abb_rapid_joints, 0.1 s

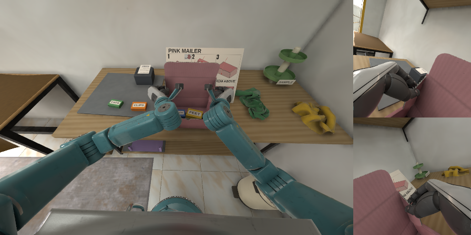R joints 34 15 -40 116 -33 -86 127, 593 -154 190, 85 29 -43, 34 -94 4, 1, tips 16 41 124, 21 59 126, 4 56 126. L joints 55 15 -66 107 -25 -101 147, 594 70 191, 85 -31 -43, -35 -94 -3, 1, tips 16 -38 125, 20 -55 127, 4 -53 124. Torso joints 254. Base. Head 2 53. Camera 164 3 541, 61 2 -79, 3 -100 0
T_ROB_R: MoveAbsJ [33.7,15.2,-39.7,116.2,-33.4,-86.1,126.6], vmax, fine, tool0;
T_ROB_R: g_MoveTo 1.0;
T_ROB_R: Set_thumb [16.1,41.5,124.0];
T_ROB_R: Set_index [20.9,59.0,126.3];
T_ROB_R: Set_middle [4.4,56.0,126.1];
T_ROB_L: MoveAbsJ [54.7,14.6,-66.4,106.9,-24.5,-101.1,147.2], vmax, fine, tool0;
T_ROB_L: g_MoveTo 0.8;
T_ROB_L: Set_thumb [15.9,-38.1,124.7];
T_ROB_L: Set_index [20.4,-55.3,126.8];
T_ROB_L: Set_middle [4.1,-52.6,124.5];
Set_torso [254.1];
Set_base [0.0,0.0,0.0];
Set_head [1.9,52.5];

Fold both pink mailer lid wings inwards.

T_ROB_R: MoveAbsJ [27.6,19.0,-42.0,118.6,-38.2,-80.5,132.1], vmax, fine, tool0;
T_ROB_R: g_MoveTo 0.0;
T_ROB_R: Set_thumb [14.0,49.8,120.8];
T_ROB_R: Set_index [20.4,48.1,122.7];
T_ROB_R: Set_middle [4.1,50.0,122.7];
T_ROB_L: MoveAbsJ [46.7,15.7,-65.9,109.5,-33.7,-96.7,147.5], vmax, fine, tool0;
T_ROB_L: g_MoveTo 0.0;
T_ROB_L: Set_thumb [15.7,-49.3,121.0];
T_ROB_L: Set_index [20.0,-45.0,122.8];
T_ROB_L: Set_middle [4.2,-52.3,124.5];
Set_base [-0.1,0.0,0.0];
